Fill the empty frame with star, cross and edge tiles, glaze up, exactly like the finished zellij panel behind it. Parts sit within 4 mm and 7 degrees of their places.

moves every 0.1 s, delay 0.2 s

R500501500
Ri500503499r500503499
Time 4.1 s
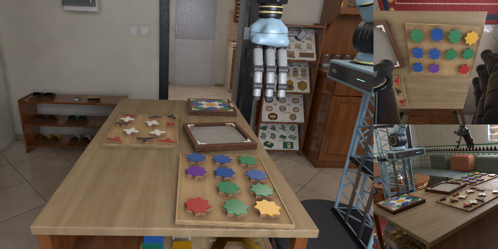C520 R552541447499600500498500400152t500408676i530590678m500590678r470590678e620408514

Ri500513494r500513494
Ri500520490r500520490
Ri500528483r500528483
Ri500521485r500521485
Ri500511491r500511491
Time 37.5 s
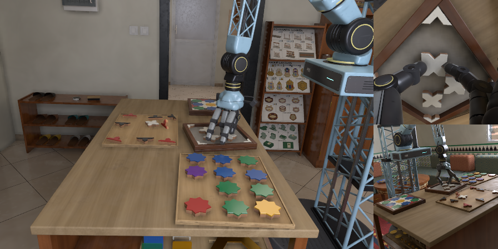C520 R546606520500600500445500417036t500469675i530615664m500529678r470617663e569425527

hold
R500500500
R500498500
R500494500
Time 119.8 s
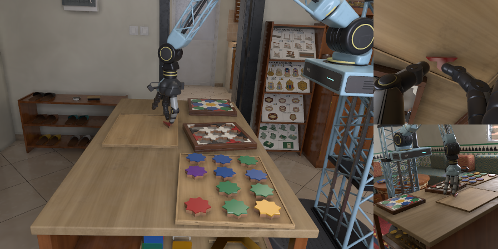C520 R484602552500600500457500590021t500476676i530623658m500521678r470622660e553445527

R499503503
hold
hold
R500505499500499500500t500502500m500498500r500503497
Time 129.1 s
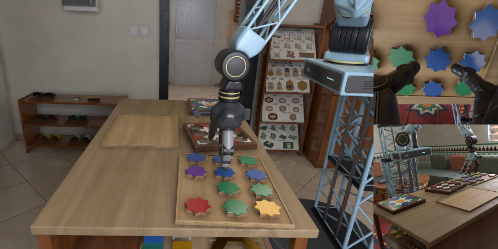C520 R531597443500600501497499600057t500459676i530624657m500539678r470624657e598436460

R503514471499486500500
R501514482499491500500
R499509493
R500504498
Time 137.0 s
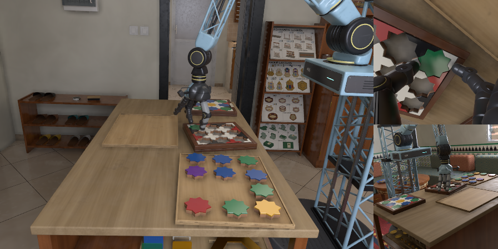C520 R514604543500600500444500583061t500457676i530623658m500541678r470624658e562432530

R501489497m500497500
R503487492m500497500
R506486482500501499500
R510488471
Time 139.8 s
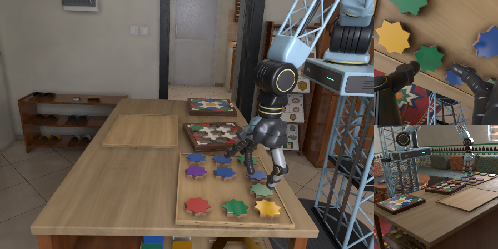C520 R556602426500600500455500589058t500458676i530623659m500540678r470625657e609434454

R500502500499500500500
hold
hold
R500505500t500504500i500502498m500496500
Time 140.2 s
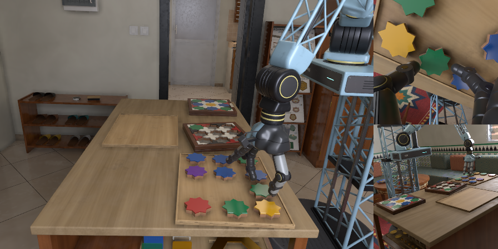C520 R557604424500600500455500589058t500458676i530623659m500540678r470625657e610437451

R500509501t500507500m500492500
R499509501t500510500m500490500
R499505500t500512500m500489500
Rt500503499i500502498m500496499r500499501
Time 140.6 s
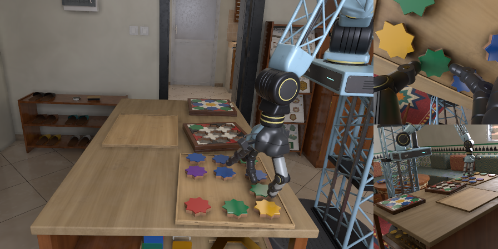C520 R557606424500600500455500589049t500462676i530622659m500535678r470625657e608438451

Rt500503498i500501499m500493497r500496503
Ri500499500r500495504
Rt500507499m500491498r500495504
Ri500501499r500497503
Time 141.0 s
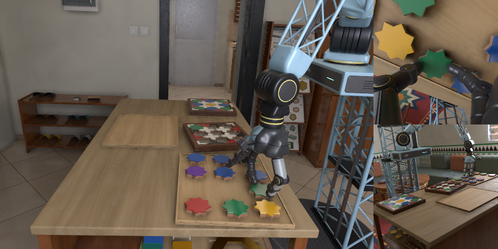C520 R556607424500600500455500589043t500465676i530621661m500531678r470622659e608439451

hold
Rt500506499i500503497m500492498r500497502
Rt500506499m500490498r500499501
R500501501i500502498m500489497r500498501
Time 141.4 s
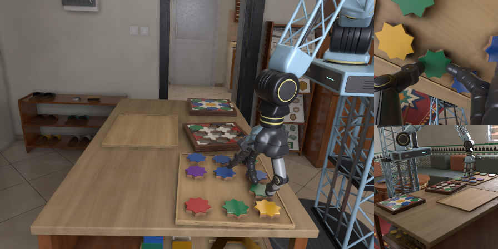C520 R556607424500600500455500589038t500468675i530617664m500529677r470619662e608439451

Rt500506498m500488497r500497502
R501500500t500506498i500504497m500487496r500498501
R501498500t500507498i500504497m500487496r500497502
R500494500t500508498i500503498m500486496r500497502
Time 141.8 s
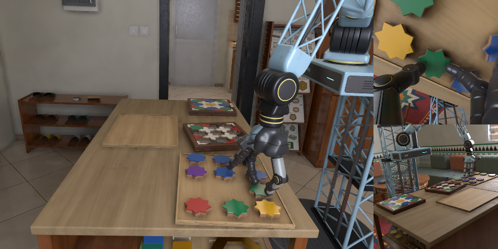C520 R556606425500600500455500589035t500470675i530614666m500528677r470615665e608438451

R500489501t500509497m500485495r500496503
R500485506t500510497i500499500m500483495
R500484513t500511497i500499501m500482494r500497502
R499485525500499500500i500498502m500481494r500497502
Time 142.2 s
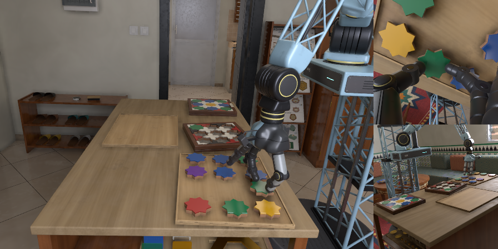C520 R556603425500600500455500589035t500469675i530617664m500527677r470612667e609437452

R498489536t500512496i500496503m500480493r500497502
R497493546500499500500t500513496i500498501m500479493r500497502
R497496552500499499500t500514496i500499501m500478492r500497501
R497498555500498499500t500515495i500497502m500477491r500497501
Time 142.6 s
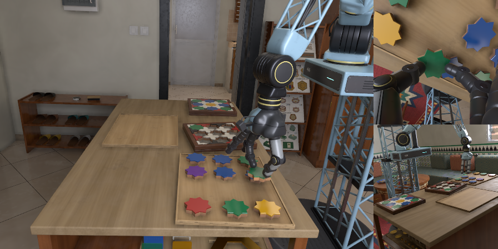C520 R556597436500600500454500589035t500469675i530613666m500527677r470608669e609430458

R497499556
R498500555501499500500t500516495i500498501m500475491r500498501
R497500554501499500500t500517495i500498501m500474490r500497502
R498500554501498500500t500518494i500496502m500473489r500497502
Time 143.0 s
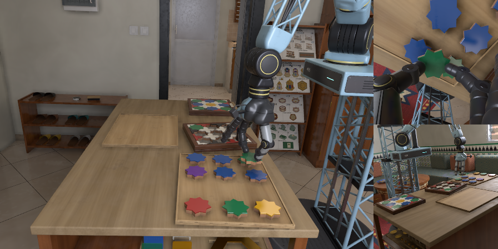C520 R554596459500600499452500588035t500469675i530610669m500527677r470605671e601423472

R497500555t500519494i500495503m500471489r500497502
R497499555500499499500i500494503m500470488r500497502
R498500555500499499500t500520493i500494503m500469487r500497502
R498500555500498500500t500521493i500494503m500468487r500497502
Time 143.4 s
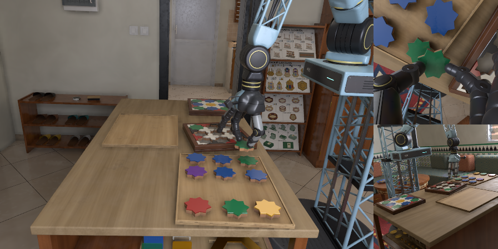C520 R553596482500600500450500587035t500469675i530606671m500527678r470601673e593419486

R498500554t500522492i500494503m500467486r500497501
R497499555500499500500i500495503r500497501
R497500555i500496502m500468486r500497501
R497500555501499500500
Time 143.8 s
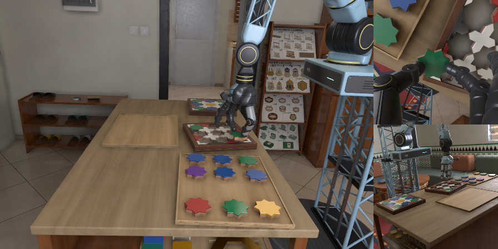C520 R552595504500600500448500586035t500469675i530599674m500527678r470597675e585416503

R498500554501498500500
R498501554
R498503554500499500500
R497507549500499500500
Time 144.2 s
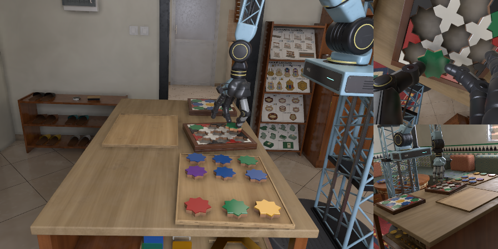C520 R551595527500600500446500584035t500469675i530596676m500527678r470596676e580415521

R498510542500498500500
R499513530
R500513519
R500509508
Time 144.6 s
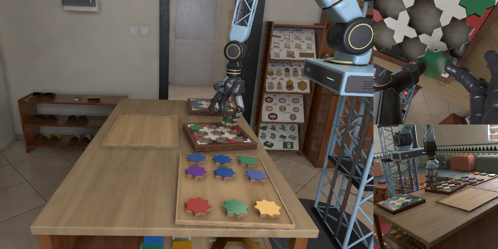C520 R550598547500600500444500583035t500469675i530596676m500527678r470596676e576417539

R499504502
R500501500
hold
R500501500
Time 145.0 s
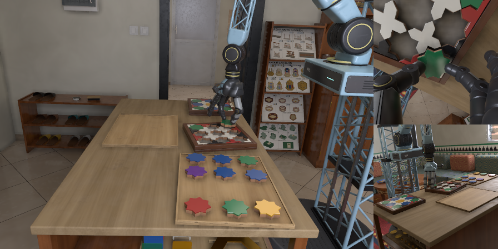C520 R549600550500600500444500583035t500469675i530596676m500527678r470596676e573420543

R499502500
R498503500
R498505500
R499507500
R500508500
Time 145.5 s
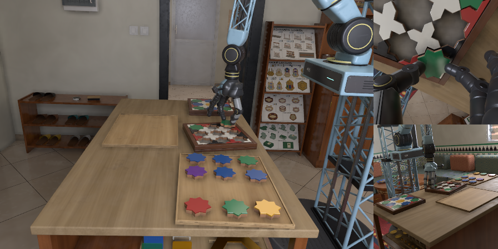C520 R549601550500600500444500583035t500469675i530596676m500527678r470596676e573420543

R500507500
R500506500
R500505500
hold
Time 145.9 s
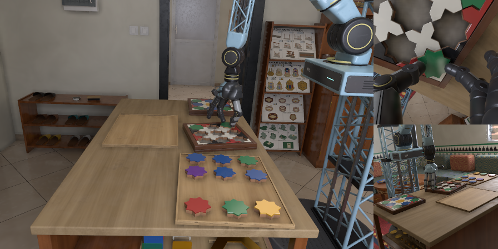C520 R549604550500600500444500583035t500469675i530596676m500527678r470596676e571422544

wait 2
Rt500521493i500499500m500469487
Rt500514496i500507497m500478492r500507497
Rt500500499i500519489m500497498r500517491
Rt500490500i500519489m500511500r500522487
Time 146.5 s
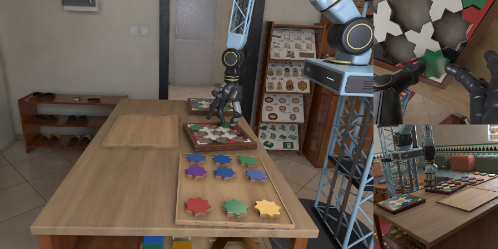C520 R549604550500600500444500583035t500469675i530595676m500527678r470596676e570423544

R500500500t500489501i500516489m500513501r500517488
Rt500490501i500514489m500514501r500512491
Rt500495500m500506500r500505496
Rt500498500m500501500
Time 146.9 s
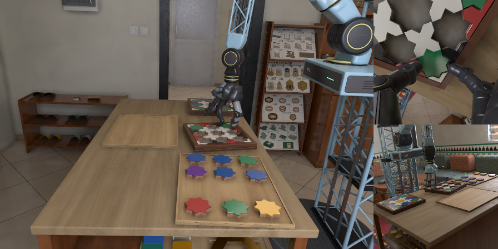C520 R549604550500600500444500583052t500461676i530616664m500536678r470618663e570423544

Rr500505496
R500500500
R500499500r500502498
R500495500r500502498
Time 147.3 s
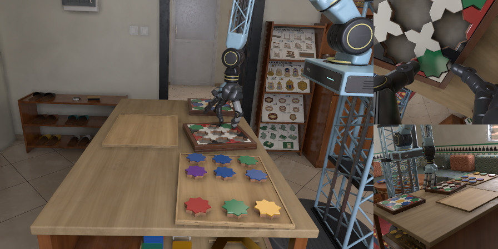C520 R549604550500600500444500583058t500458676i530624657m500539678r470623659e570423544

R500492499500499500500
R501488494r500503497
R501485488500498500500
R502486476500495500500
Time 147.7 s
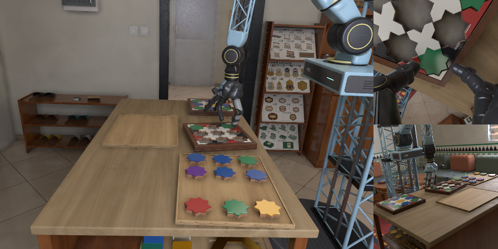C520 R549601550500600500444500583058t500458676i530624657m500539678r470622659e572421543

R502490465500493500500
R503496454500492499500r500504496
R504499448500492499500
R504501446500492500500
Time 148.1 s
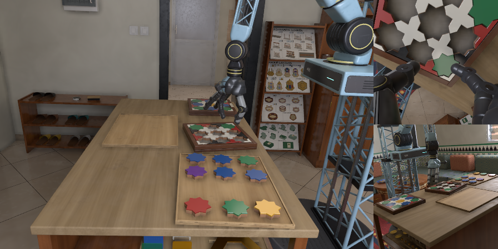C520 R550596538500600500438500578058t500458676i530624657m500539678r470622659e577416535

R504502446500492500500
R503502446500492500500
R503502446500492500500
R504502446499492500500
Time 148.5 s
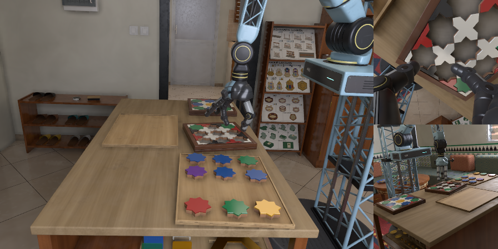C520 R551596516500600500429500571058t500458676i530624657m500539678r470622659e580416518

R504503446499492500500
R504504446500492500500
R503506446500492500500
R504509451499492500500
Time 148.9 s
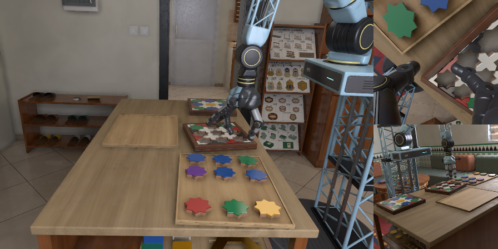C520 R553596493500600500421500562058t500458676i530624657m500539678r470622659e585418501

R503511459499492500500
R501514471500494500500
R501514481500496500500
R501510492
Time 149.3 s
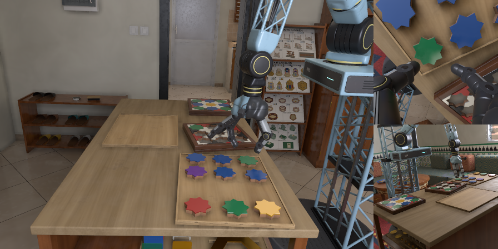C520 R554600473500600500415500552058t500458676i530624657m500539678r470622659e589422487

R500504499
hold
hold
R502508499t500502500m500498500r500502498
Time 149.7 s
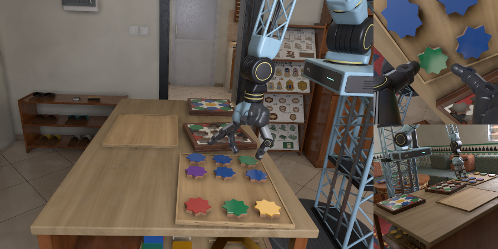C520 R555603470500600500414500550058t500458676i530624657m500539678r470622659e588425482

R503514499t500505500m500495500
R502513499t500509500m500492500
R500506500t500511500m500490500r500503497
Rt500504500m500498500
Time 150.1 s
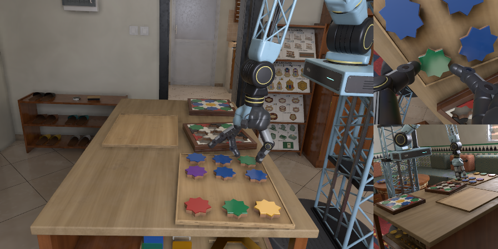C520 R555607470501600500414500550052t500461676i530624657m500536678r470621660e586427482

Rt500503499i500498502m500493498r500502498
R500502500i500496504r500501499
Rt500506499i500495505m500490498
Rm500492499r500501499
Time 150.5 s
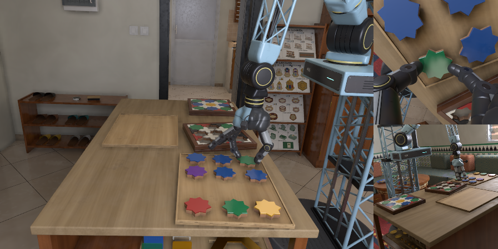C520 R555607470500600500414500551045t500464676i530624658m500533678r470620661e585428481

Rt500506499i500499501
hold
R500502500t500505499m500493499
R500501500t500506499m500491498r500502498
hold
R501500500t500506498i500498501m500490497r500502498
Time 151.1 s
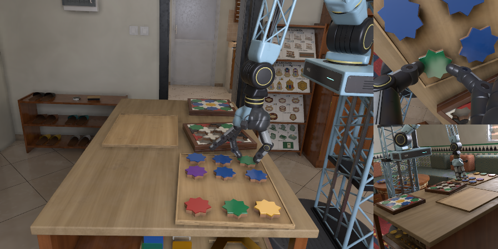C520 R555607470500600500414500551039t500468676i530620661m500530678r470617663e585428481

R501498500m500489497r500503498
R501494500t500506499i500498501m500488497r500503498
R500489501t500507498i500494504m500488496
R500486506500498500500t500508498i500494505m500487496
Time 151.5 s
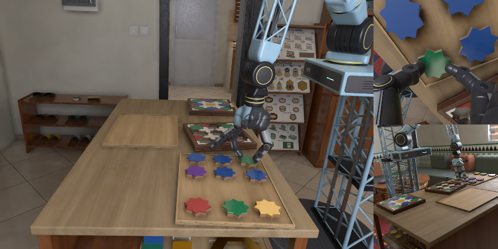C520 R555606470500600500414500551035t500469675i530618662m500527677r470616664e586427482

R500484513500497500500t500509497i500494504m500486495r500499500
R500485524500494500500
R500486534500491500500t500511497i500496502m500484495
R501491544500490500500t500512497i500497502m500482494r500502498
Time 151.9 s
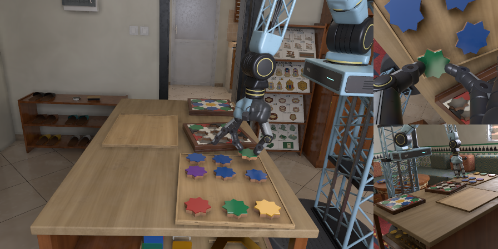C520 R555599473500600500412500548035t500469675i530611667m500527677r470615666e589423485

R501495550500490500500
R502498553500491500500t500513496i500497502m500480493r500504497
R502501552500491499500
R501505547500490499500t500515495i500497502m500478492r500504497
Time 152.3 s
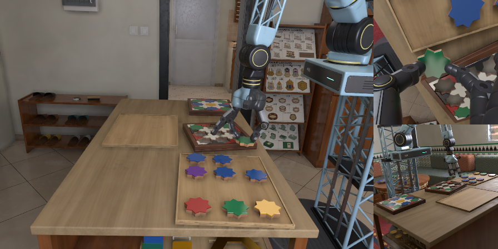C520 R556596492500600500406500534035t500469676i530608669m500527677r470610669e587417499

R500508540500491500500t500516495i500497502m500477491r500502498
R501511529500493500500i500496502m500476491
R501512518500496500500t500517494m500474490r500502499
R501509508501498500500t500518494i500497502
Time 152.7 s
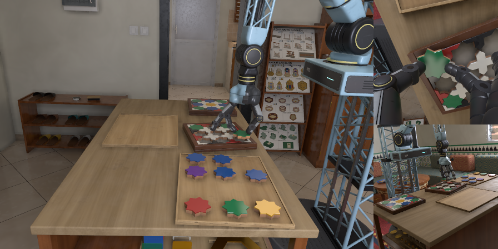C520 R556598510500600500402500522035t500469676i530605671m500527677r470609670e581416515

R500504502t500519494i500497502m500472489r500503498
R500501500
Rt500520493i500497502m500470488r500501499
Rt500521493i500497501m500469487
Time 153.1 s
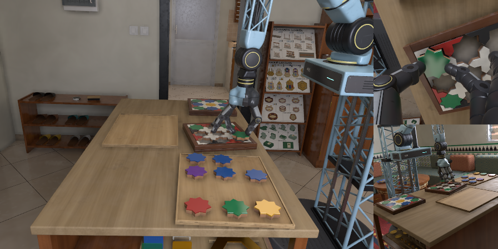C520 R556600513500600500402500519035t500469676i530601674m500527677r470609670e577419517

Rt500522492i500497501m500468486r500500499
R500501500
R498501501i500498501r500503498
R498502502
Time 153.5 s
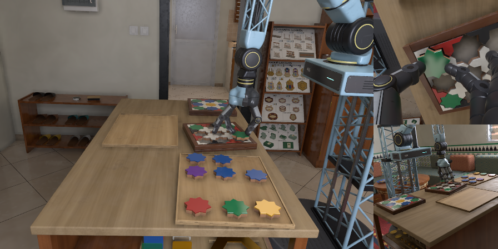C520 R556600514500600500402500519035t500469675i530597675m500527677r470605672e577419517

R499503501
R499504500
R500506500
R500507500
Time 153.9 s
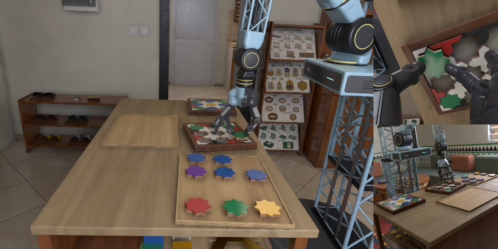C520 R555601514500600500402500519035t500469675i530596676m500527677r470605672e576419517

R500508500
R499506500
R499505500
R500504500
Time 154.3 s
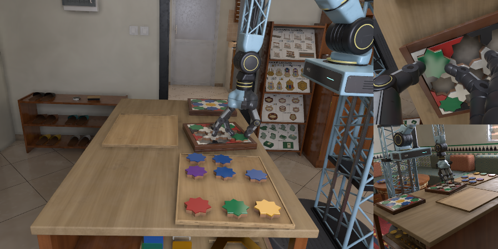C520 R555604514500600500402500519035t500469675i530596676m500527677r470605672e574421517

hold
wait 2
Rt500521492r500504497
Rt500514495i500507496m500478491r500505496
Rt500500499i500518489m500497498r500514490
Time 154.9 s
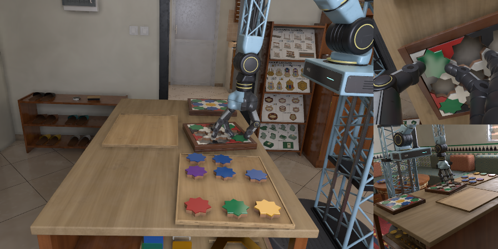C520 R555604514500600500402500519035t500469675i530596676m500527677r470605672e573423517

Rt500491500i500522487m500511500r500513490
Rt500489501i500517489m500514501r500518485
R500500500t500490501i500513490r500511491
Rm500506501
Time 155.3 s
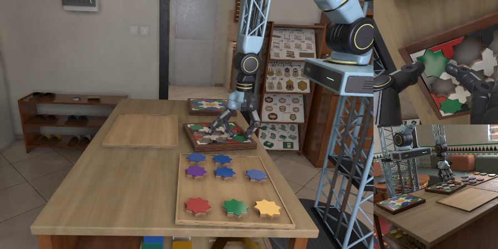C520 R555605514500600500402500519042t500465675i530615665m500531677r470615665e573423517

Rt500498500m500501500
hold
R500500500
R500498500
R500495500
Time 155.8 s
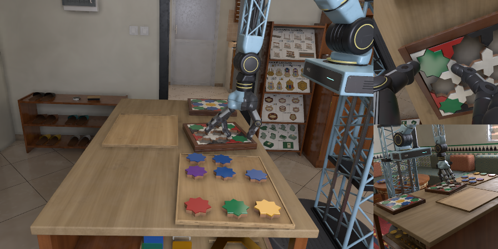C520 R555604514500600500402500519058t500458676i530624657m500540678r470625657e573422517

R500492500
R499488495
R497486488
R495487476500501500500
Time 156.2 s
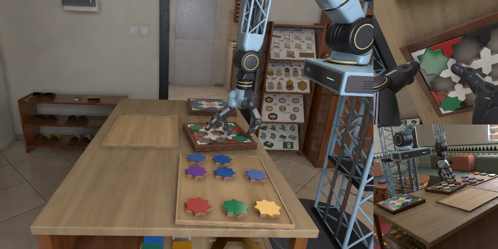C520 R555602514500600500402500519058t500458676i530624657m500539678r470625657e575420517

R493490465500502500500
R492495455500502500500
R490499450500502500500
R489502447500502500500
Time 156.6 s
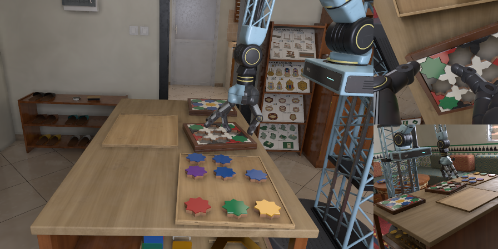C520 R553596505500600500402500520058t500458676i530624657m500539678r470625657e582417511

R489503447500502500500
R490502447500502500500
R490502447499502500500
R490502447499502500500
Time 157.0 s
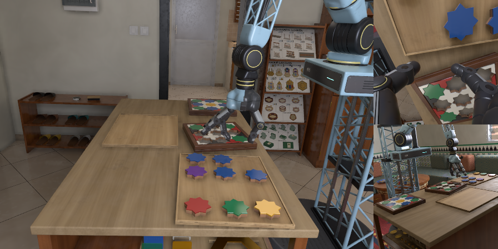C520 R549596483500600501403500524058t500458676i530624657m500539678r470625657e586419496

R489502447500502500500
R490503447500502501500
R490503447499502501500
R490503447499502500500
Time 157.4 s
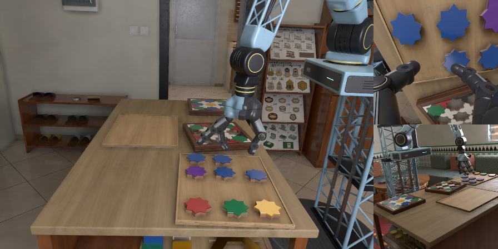C520 R545596461501600501404501527058t500458676i530624657m500539678r470625657e589424482

R489502447500502500500
R489502447500502501500
R490502447499502501500
R490504448499502500500
